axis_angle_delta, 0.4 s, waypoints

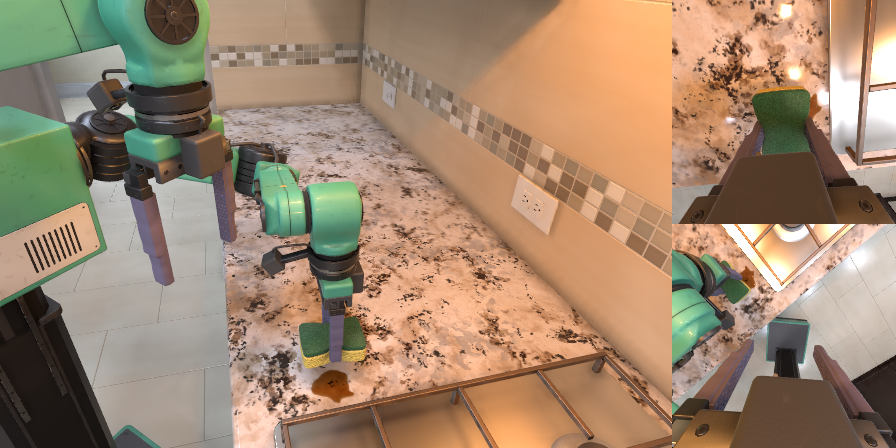R 413 69 296, 0 0 -100, 0 -100 0, 80. L 489 225 67, 0 1 -100, 67 -74 -1, 50. Camera 727 -180 562, -43 74 -52, 86 51 2

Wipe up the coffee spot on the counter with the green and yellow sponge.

right position: 0.0 0.0 0.0; rotation: 0.93 -0.36 0.04 0.1
left position: 1.6 -3.0 -2.0; rotation: -0.78 -0.32 -0.53 0.7; gripper: 4.8
